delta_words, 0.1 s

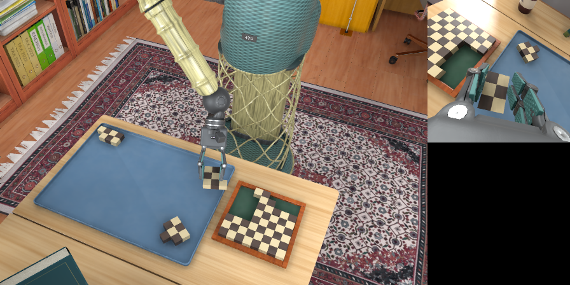R 11 956 740, -5 77 -64, -100 -1 7, 50. Camera 1057, 1 74 67, 100 -2 0

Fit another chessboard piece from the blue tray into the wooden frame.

R right 12 near 10 ccw 9 close 9
